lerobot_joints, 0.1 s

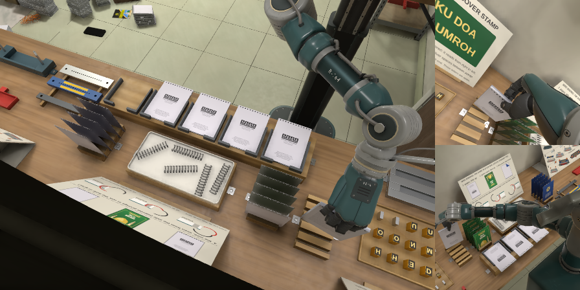R joints 64 4 -69 59 30 -69 54, 696 75 225, -3 0 -100, 100 0 -3, 1, tips 17 39 124, 20 56 126, 6 54 125, -12 52 120, -27 51 108. Torso joints 865. Base. Camera 949 -110 817, -46 -18 -87, -38 93 1
{"j1.pos": 64.5, "j2.pos": 4.0, "j3.pos": -68.8, "j4.pos": 58.5, "j5.pos": 30.3, "j6.pos": -69.2, "j7.pos": 54.1, "grip.pos": 1, "thumb_x.pos": 16.8, "thumb_y.pos": 38.9, "thumb_z.pos": 123.6, "index_x.pos": 20.3, "index_y.pos": 55.9, "index_z.pos": 125.6, "middle_x.pos": 5.6, "middle_y.pos": 54.1, "middle_z.pos": 124.8, "ring_x.pos": -12.0, "ring_y.pos": 52.2, "ring_z.pos": 120.4, "little_x.pos": -26.5, "little_y.pos": 50.9, "little_z.pos": 108.1, "t1.pos": 865.2, "forward.pos": 0.0, "left.pos": 0.0, "turn_left.pos": 0.0}

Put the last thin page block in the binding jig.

{"j1.pos": 62.9, "j2.pos": 10.7, "j3.pos": -68.7, "j4.pos": 76.4, "j5.pos": 30.0, "j6.pos": -79.1, "j7.pos": 59.5, "grip.pos": 0, "thumb_x.pos": 21.3, "thumb_y.pos": 79.2, "thumb_z.pos": 98.8, "index_x.pos": 19.4, "index_y.pos": 29.4, "index_z.pos": 112.4, "middle_x.pos": 5.1, "middle_y.pos": 42.0, "middle_z.pos": 118.3, "ring_x.pos": -11.5, "ring_y.pos": 48.8, "ring_z.pos": 118.8, "little_x.pos": -26.6, "little_y.pos": 50.7, "little_z.pos": 108.0, "t1.pos": 865.3, "forward.pos": 0.0, "left.pos": 0.0, "turn_left.pos": 0.0}
